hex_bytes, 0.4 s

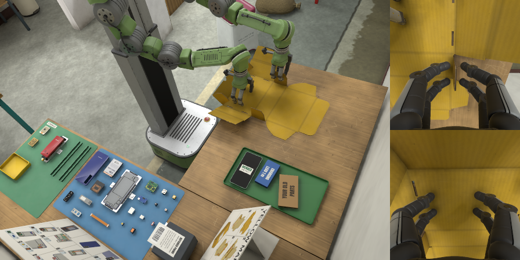R 38 1110 975, 2 100 0, 54 0 84, 74, tips 18 -46 146, 18 44 146, -18 45 147, -18 -46 146. L 220 1069 1041, 1 100 -1, 55 0 83, 18, tips 18 17 147, 18 -17 147, -18 -17 147, -18 17 147. Base. Camera 1128, -14 80 58, 98 17 0

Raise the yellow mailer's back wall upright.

8007FC80980080080053480080080080081380D800812801800809812800800800800800800AE58008978028007737FE8008DE7AE8007227AF800800800
